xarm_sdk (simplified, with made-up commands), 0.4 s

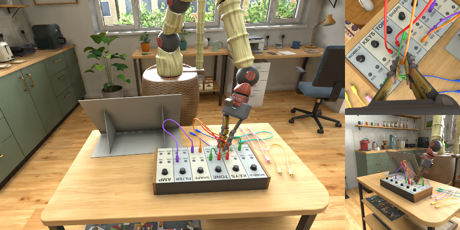R 586 202 93, 31 -32 -89, -71 -70 1, 10. Base. Camera 1210 -8 576, -88 1 -48, 3 100 -4
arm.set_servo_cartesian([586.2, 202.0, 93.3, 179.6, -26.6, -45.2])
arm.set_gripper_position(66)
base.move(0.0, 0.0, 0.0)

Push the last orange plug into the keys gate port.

arm.set_servo_cartesian([584.9, 202.1, 83.5, 179.6, -27.7, -45.2])
arm.set_gripper_position(5)
base.move(0.1, 0.1, 0.0)
